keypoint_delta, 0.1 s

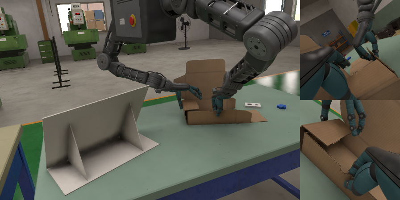R 301 463 998, 0 100 0, -16 0 99, 0, tips 16 40 123, 20 52 125, 5 50 123, -12 48 122. L 186 427 1089, 48 88 -3, -87 48 5, 96, tips 15 12 123, 21 -101 126, 4 -104 126, -12 -105 121. Base. Camera 521, -2 35 94, 100 7 0

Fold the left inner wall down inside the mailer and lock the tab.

R501508499500500498500500498t503530485i500479490m500494497r500500500 L503499500499500499500501499t500498501i501497499m500500500r500500500 B500500500
